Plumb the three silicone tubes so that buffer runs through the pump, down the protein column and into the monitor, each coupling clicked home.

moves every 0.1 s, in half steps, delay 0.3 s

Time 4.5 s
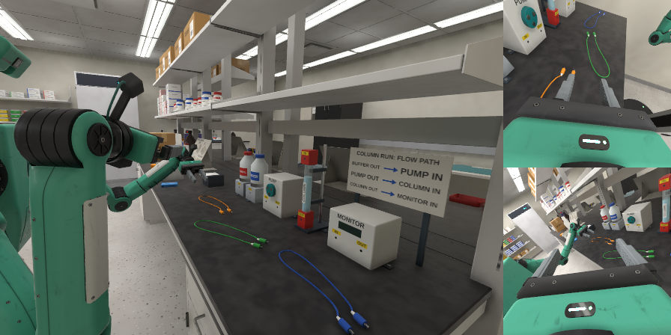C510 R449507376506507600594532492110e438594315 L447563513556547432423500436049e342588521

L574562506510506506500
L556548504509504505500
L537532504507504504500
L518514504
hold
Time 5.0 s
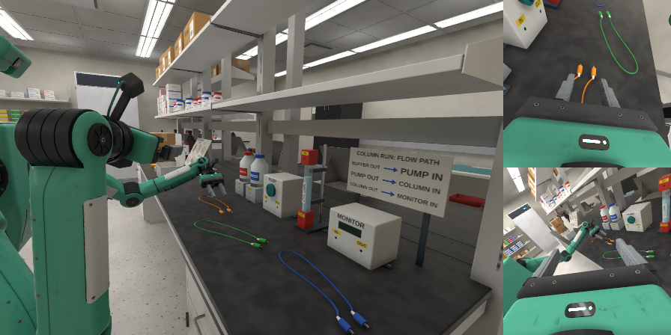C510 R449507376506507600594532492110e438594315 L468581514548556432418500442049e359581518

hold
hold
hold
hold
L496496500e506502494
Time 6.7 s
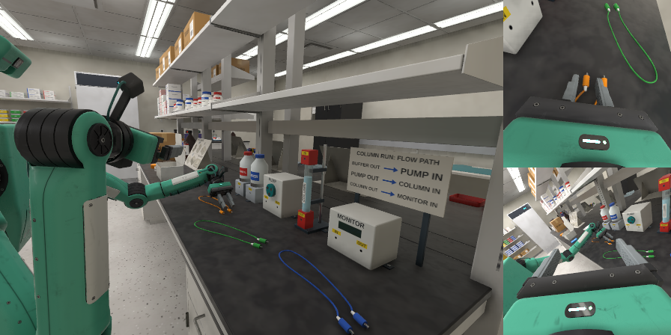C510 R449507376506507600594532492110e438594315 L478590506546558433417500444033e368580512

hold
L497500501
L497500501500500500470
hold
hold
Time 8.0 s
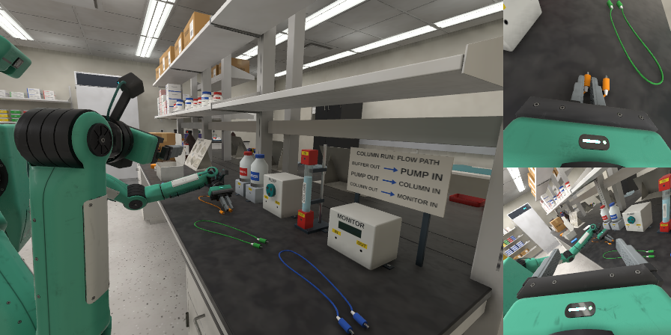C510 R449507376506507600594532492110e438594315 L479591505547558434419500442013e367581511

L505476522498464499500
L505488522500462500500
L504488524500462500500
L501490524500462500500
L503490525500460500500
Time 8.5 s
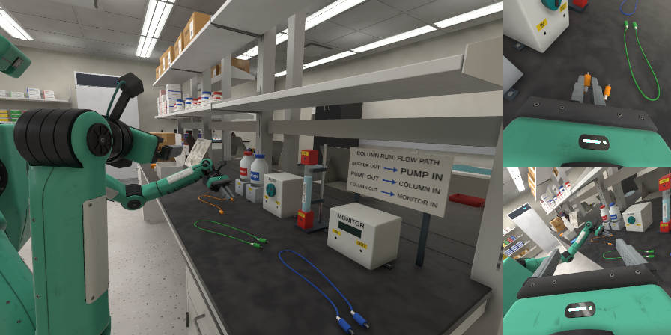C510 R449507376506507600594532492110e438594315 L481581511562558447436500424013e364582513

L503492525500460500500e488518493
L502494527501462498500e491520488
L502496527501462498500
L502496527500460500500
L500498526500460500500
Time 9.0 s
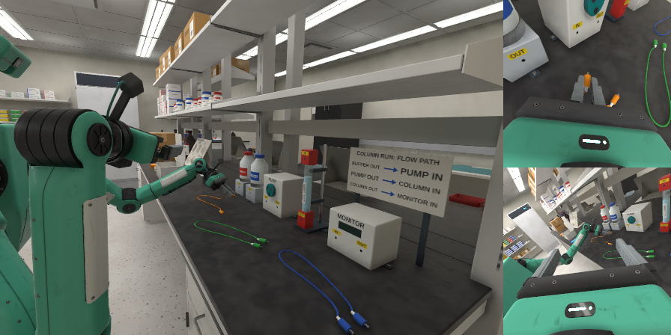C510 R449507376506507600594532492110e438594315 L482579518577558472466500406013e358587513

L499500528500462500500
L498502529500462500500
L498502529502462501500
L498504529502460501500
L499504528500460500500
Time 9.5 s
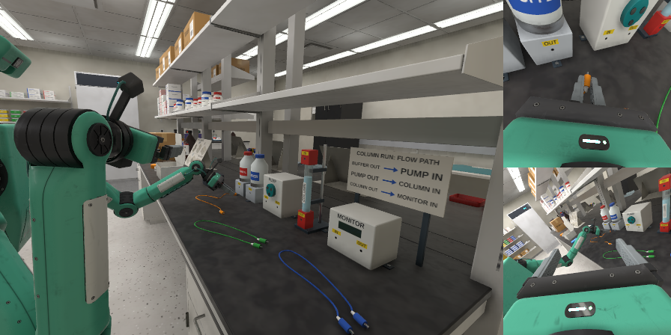C510 R449507376506507600594532492110e438594315 L483579525582558501501499400013e356591510

L500504526500462500500e517502484
L503504525502462501500e504472528
L509506527502470501500e499450556
L514508534501480498500e501444555
L524510529498490499500e510452537
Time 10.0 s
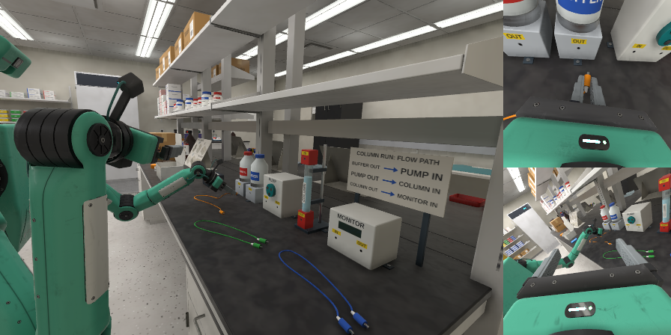C510 R449507376506507600594532492110e438594315 L483581533576558529536500407013e359593506

L529508522e519458523
L519502512e514476511
Le505490503
hold
hold
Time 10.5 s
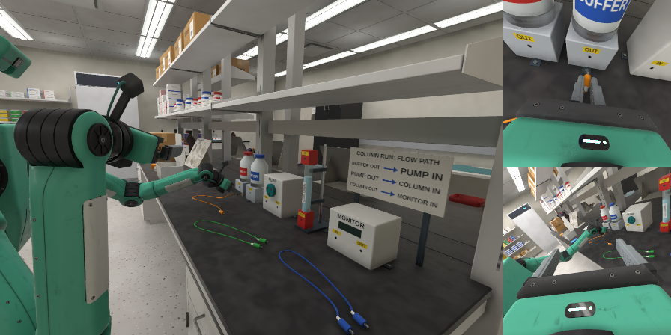C510 R449507376506507600594532492110e438594315 L490584540571558539548500412013e361580517

hold
L511500505e511484505
L523500512e520470510
L529498518501498498500e526470504
L527500517e525472501
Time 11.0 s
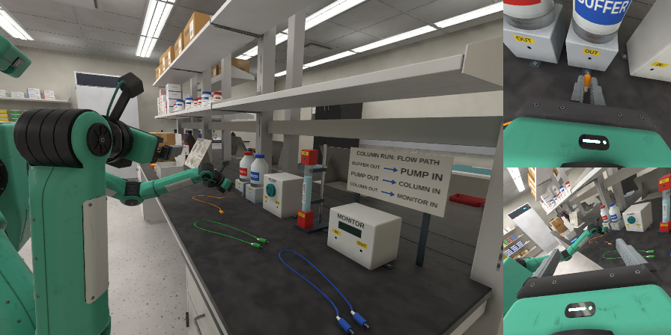C510 R449507376506507600594532492110e438594315 L490583540572558539548500412013e361579517

L521500511e521472504
L517496511e518474504
L514498511
L515498509
L517500511
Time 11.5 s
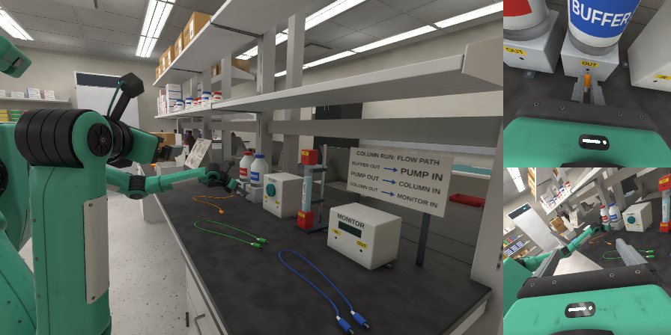C510 R449507376506507600594532492110e438594315 L497584543571558540548500412013e366572519

L520502513
L519502512
hold
hold
L505500503
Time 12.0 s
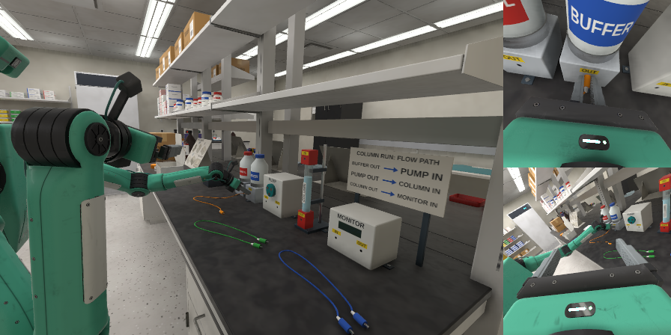C510 R449507376506507600594532492110e438594315 L500584545571559539549500413013e370569518

L497500501
L497498498
L497498498
hold
hold
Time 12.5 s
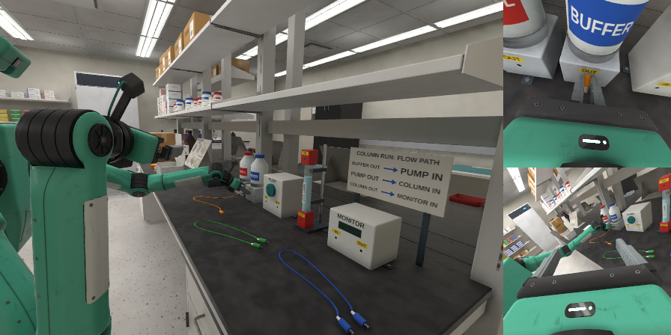C510 R449507376506507600594532492110e438594315 L500584545571558539549500413013e369569519

hold
hold
hold
L495498497
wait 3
L495498497499500502517
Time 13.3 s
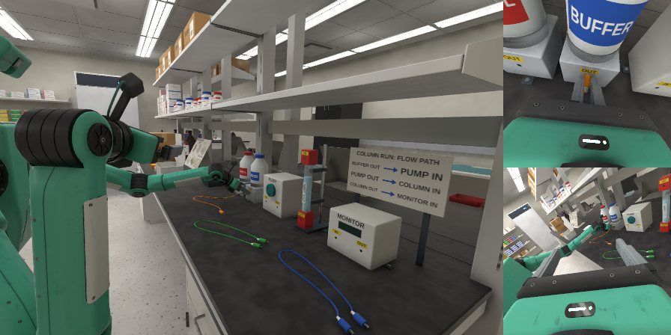C510 R449507376506507600594532492110e438594315 L500584545571558540548500413013e369569519

hold
hold
hold
L490492496
L477484488
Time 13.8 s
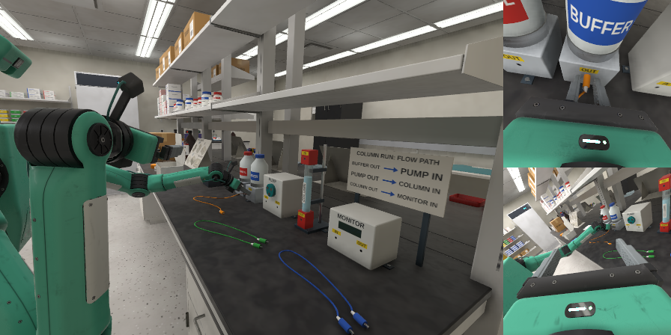C510 R449507376506507600594532492110e438594315 L500584545571558540548500413030e369569519

L457474478500502500500
L441466466501504498500
L443470463500512500505
L461482469500526500500
L478492475500536500504
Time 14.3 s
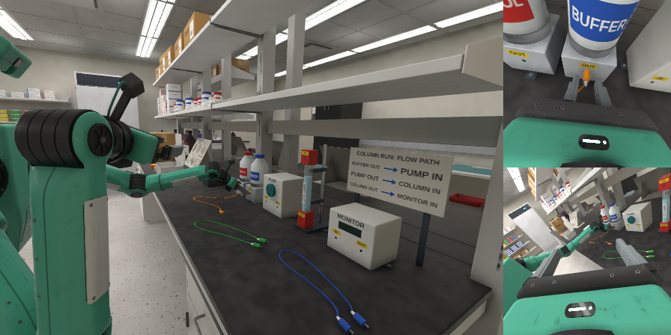C510 R449507376506507600594532492110e438594315 L495581542571558539548500412030e365570521

L481498477500540500500
L481498474500540500503
L477498472500540500500
L477498472500540500504
L477498472497538501500
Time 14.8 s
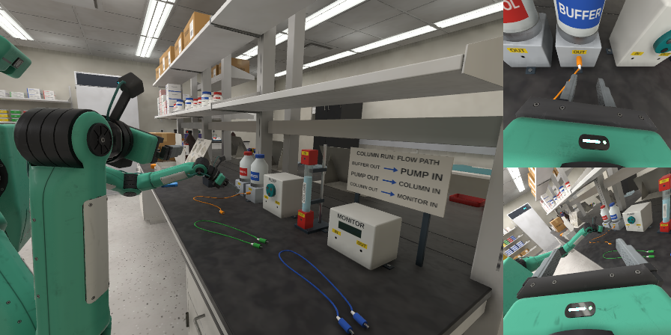C510 R449507376506507600594532492110e438594315 L486577534579558522526501404039e353571528

L477500472497538501503
L476502471500540500500
L476504471500540500500
L476504471500540500500
L475504473500538500500
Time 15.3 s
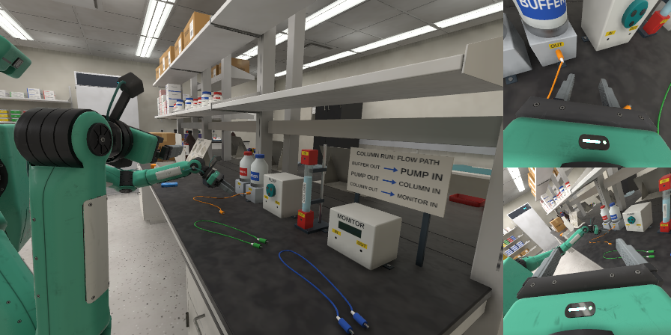C510 R449507376506507600594532492110e438594315 L480577527581558493491500400049e345568533

L473504472500538500500
L473506472500540500500
L473508472500540500500
L473508472499540502500
L472508473499538502500
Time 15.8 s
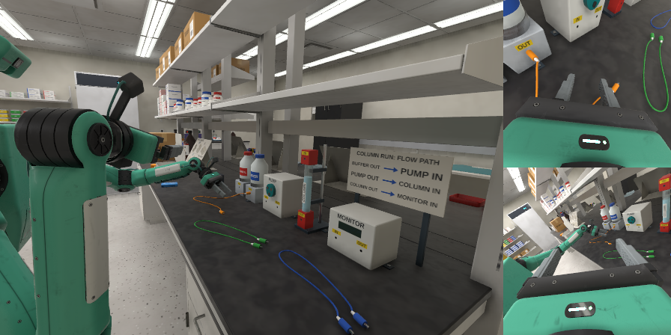C510 R449507376506507600594532492110e438594315 L474579520574558466457501410049e343568535

L472506473500538500500
L472508473500536500500
L478506479500532500500
L483504485500524500500
L489500491500514500500
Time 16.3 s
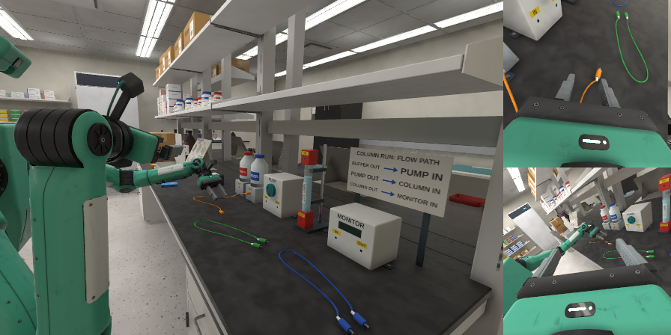C510 R449507376506507600594532492110e438594315 L468581513559559444431500428049e345568533

hold
hold
hold
hold
hold
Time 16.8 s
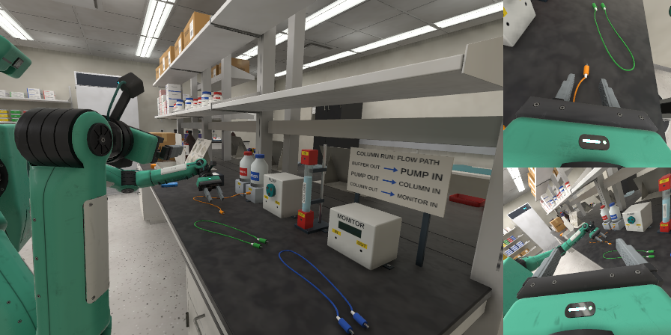C510 R449507376506507600594532492110e438594315 L464583509545558433417500445049e348568532

L500500500
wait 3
L505506489500498500495
L513514475500498500485
L522524460500498500500
L528528454500496500497
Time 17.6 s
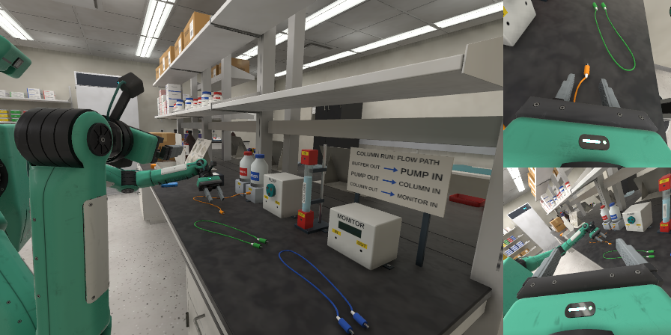C510 R449507376506507600594532492110e438594315 L464583509545559433417500445049e348568532

L524532461
L514530473
L506526487
L500518496
L498508499
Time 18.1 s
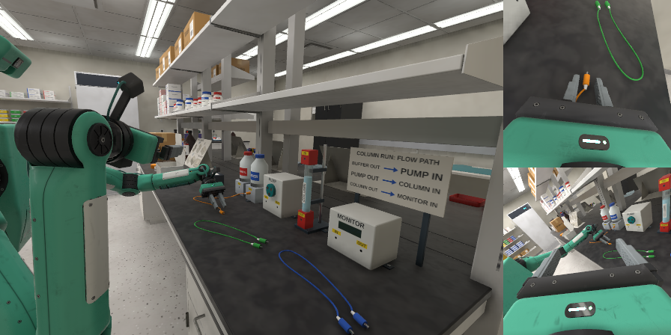C510 R449507376506507600594532492110e438594315 L470590500547559434418500443031e352572528

hold
hold
L497504501500500500469
hold
hold
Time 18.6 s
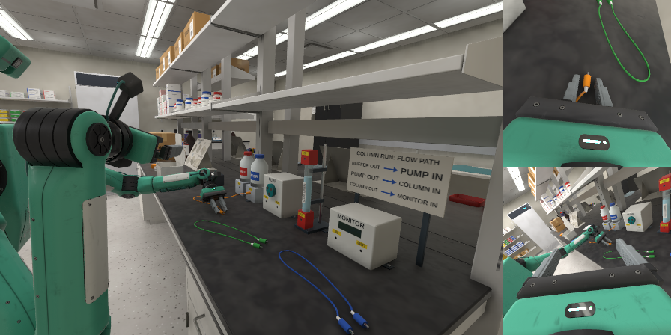C510 R449507376506507600594532492110e438594315 L471593499547558434418500442031e353573527

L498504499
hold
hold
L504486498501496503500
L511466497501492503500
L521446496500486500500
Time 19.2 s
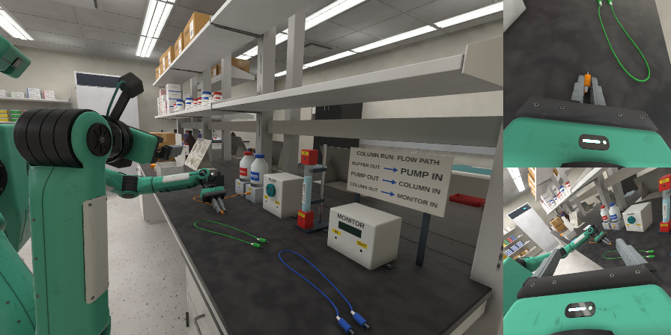C510 R449507376506507600594532492110e438594315 L471593499547558434418501442013e353574527

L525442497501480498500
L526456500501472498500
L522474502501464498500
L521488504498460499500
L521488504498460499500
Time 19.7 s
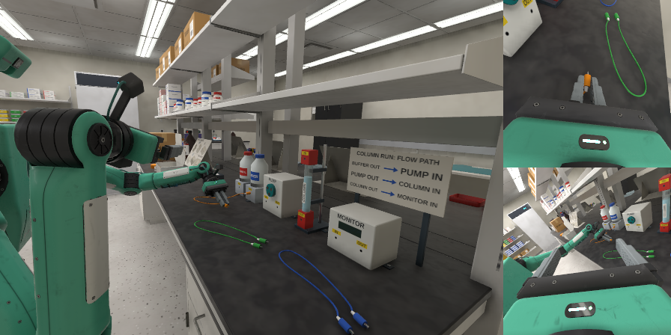C510 R449507376506507600594532492110e438594315 L476583498555559440426500433014e354570528

L524490503500462500500
L525490501501462498500e509504494
L525492501501462498500e512508488
L522494502500460500500
L521494504500460500500
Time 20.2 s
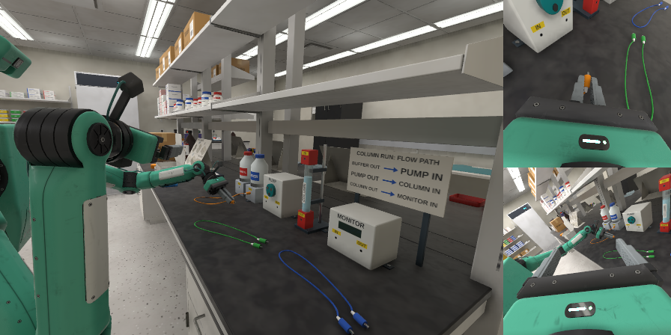C510 R449507376506507600594532492110e438594315 L483580499572558462454500411013e352569530

L521496504500460500500
L523498505500462500500
L524498503501462498500
L524500503501460498500
L522502502500460500500
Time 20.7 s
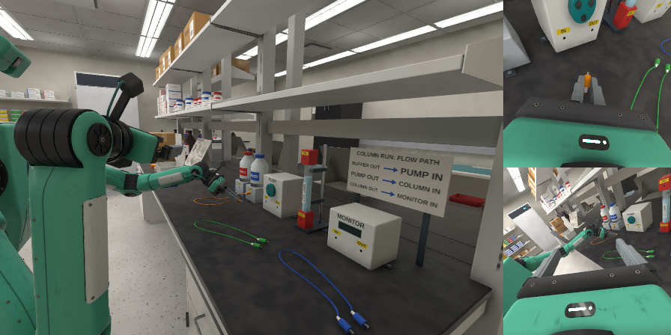C510 R449507376506507600594532492110e438594315 L489580500581558490488500401013e356571526

L521504504500460500500
L520504505500460500500
L517504506500460500500e545502462
L519504507502462501500e544468485
L527506510503472499500e543446499
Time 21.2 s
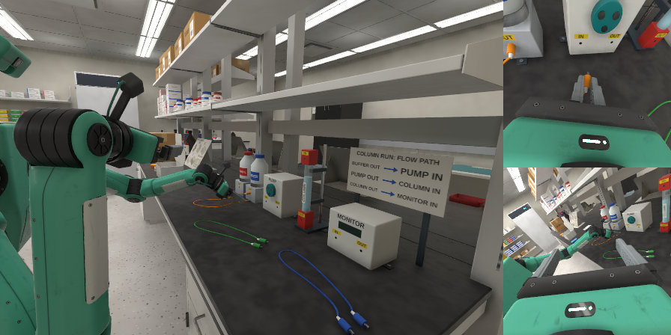C510 R449507376506507600594532492110e438594315 L495580501580558516519500402013e365575517

L535506512501482498500e540448496
L535508515500490500500e534456495
L532506517e525462497
L516502512e514476500
L504498505
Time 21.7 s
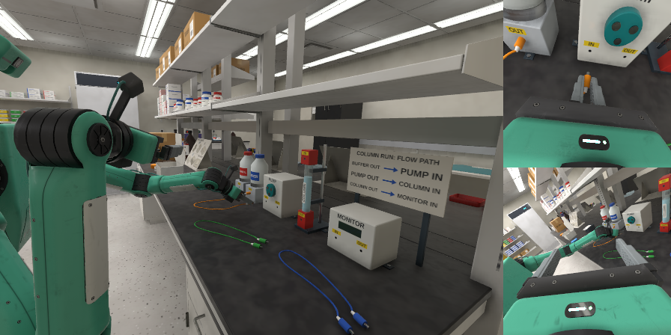C510 R449507376506507600594532492110e438594315 L504583503572558539547500412013e376568513

hold
hold
hold
hold
L509498505495500504500e514480497
L520500513492500509500e529460492
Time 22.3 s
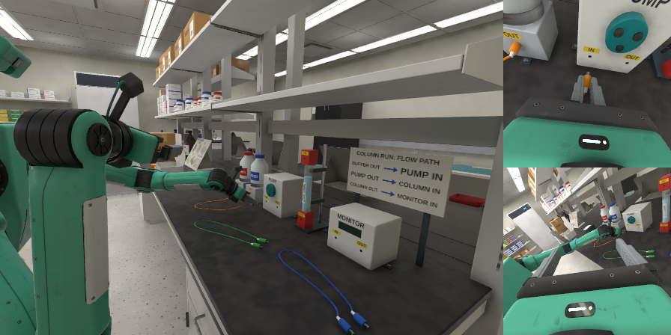C510 R449507376506507600594532492110e438594315 L507584505571558539548501412013e380562513

L531498519492500514500e538456481
L532500520492500514500
L526498516494500510500
L518498513
L516496512
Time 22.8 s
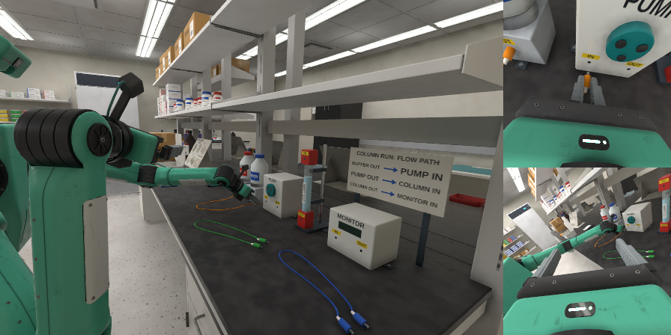C510 R449507376506507600594532492110e438594315 L512584508568564537548500412013e384556511

L516498512
L519498514
L522504514
L519504512
hold
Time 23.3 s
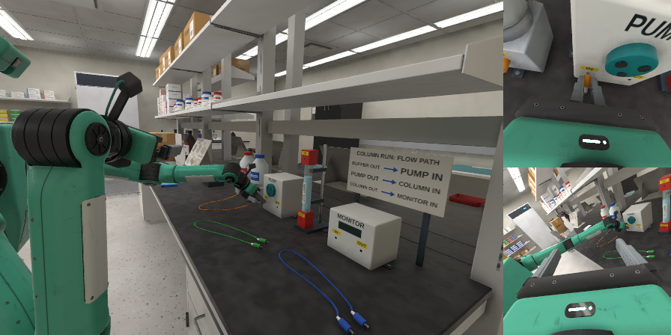C510 R449507376506507600594532492110e438594315 L518584511564568535548500412013e390552506

hold
L502502504
L497500501
L496500500
L495498497
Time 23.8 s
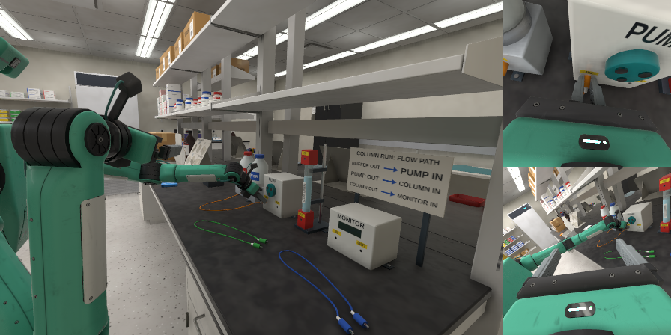C510 R449507376506507600594532492110e438594315 L519584512564569535548500412013e392551503

hold
hold
R504504500498506499497 L495498497500500500517
R519512500497514501491 L493496496
R535522500494524501500 L484490492
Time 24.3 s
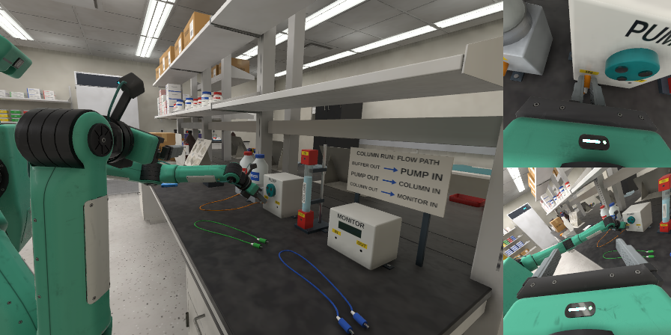C510 R449507376506507600594532492110e438594315 L519584512565568535548500412013e391552505

R549530500492530502494 L470480488
R561532500490536501500 L447468484
R568534497490538501493 L425458484498500499503
R569534495490538501500e481512493 L412458502499502497500
R569534495492538502494 L406464522502504497500
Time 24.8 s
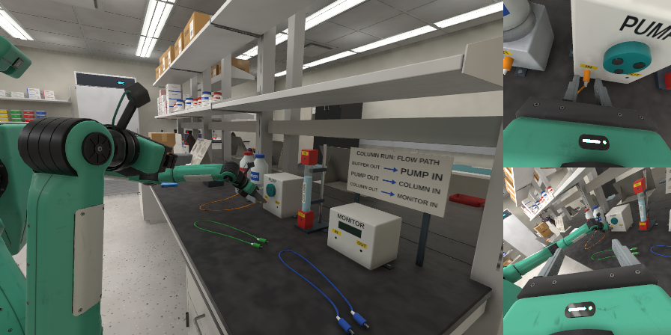C510 R459513376524512596591533474095e435596312 L515581509565567536548500412030e389552508

R568536497492538502500 L404468537502504497500
R565538498490540501493 L404472542502504497503
R560538497490540501500 L404470542503506495500
R556538497490538501494 L404470542501506494500
R550538495490538501500 L404470542500504496500
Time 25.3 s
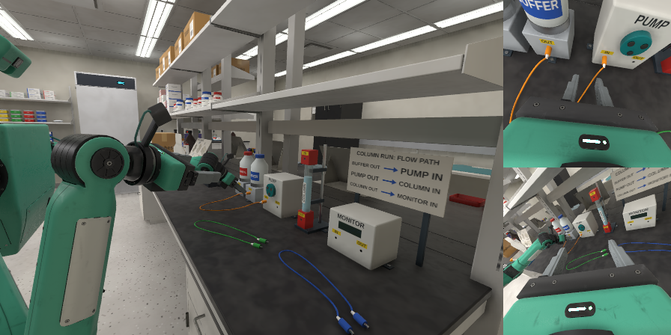C510 R478523375554520582576531442075e430599310 L491572513568565535546500411036e371554525

R545538495490540501493 L405470543502504497500
R539540494492540502500 L405470543502506497500
R533538492492538502494 L407472541502506497504e400478537
R530532493492532502500 L417474536502504497500e409478529
R530526493492528502500 L430478530502502497500e424478521
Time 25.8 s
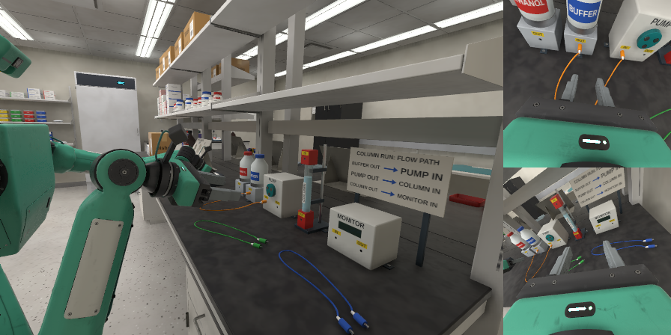C510 R492533374578528556550525417062e427601310 L467564524572561533542500409036e346553539

R532522494494524501493e521462443 L440482524502502497500
R529514499496520500500e540406367 L452482520
R520512494497514501500e545364340 L461484514501502498500
R514512499497510501500e545346363 L468488511
R513514498496510502500e541334389 L468492513501502498500
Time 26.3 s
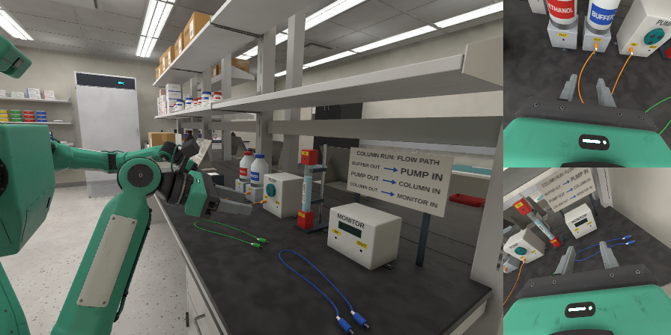C510 R500541373590532531526519405049e428601309 L448559532575558532539500408040e323547547

R513512498498510503500e536338419 L470490514
R514514492498512503500e532346445 L468490513499502497503
R518518485498514503500e527372472 L466488514
R524518484499518506500e526410495 L456486518501502498500
R525520487500520507500e528444515 L451484519501504498500
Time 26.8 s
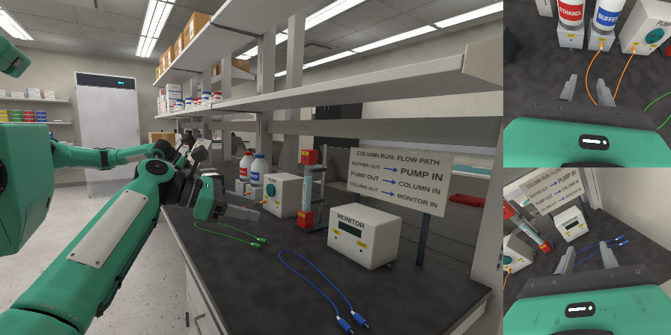C510 R505544373592532520515517403049e439562276 L439556536576557531538500407040e312544548

R523520493500520507500e529470525 L450484521
R530524493500524507500e533486537 L440480524502502497500
R542532493499530509500e540502550 L427476530503504495500
R546536493501536510500e544510562 L433478529
R545538492501538510500 L450484521501502498500
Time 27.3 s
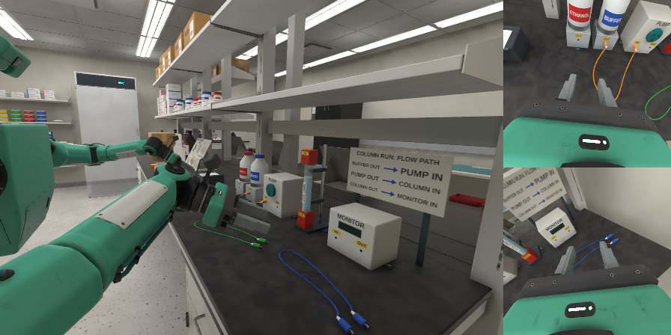C510 R512550370593537503497516401049e446540275 L428553541578555529535499406043e298539548

R546538491501538510500 L473492509
R546540491501538510500e536504564
R546540491499538509500e536488564 L498496499
R545536492499538509500e535480566
R542538493500538512500e533476568
